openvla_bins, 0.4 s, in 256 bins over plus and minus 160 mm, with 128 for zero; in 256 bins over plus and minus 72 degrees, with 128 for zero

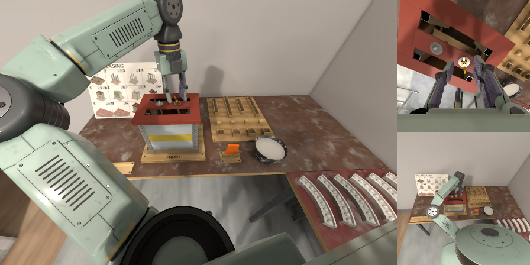R -85 -139 505, 0 68 73, 87 -36 34, 42. Base. Head -17 47. Camera 529, 0 -68 -73

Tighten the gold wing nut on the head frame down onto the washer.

128 135 135 128 125 125 5 128 128 128 128 128
